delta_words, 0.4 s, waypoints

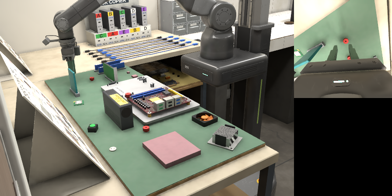R -347 418 1249, 1 100 0, -12 0 99, 36. Base. Camera 483, -2 41 91, 100 6 0

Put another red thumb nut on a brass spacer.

R left 11 down 14 away 11 ccw 4 B500500500
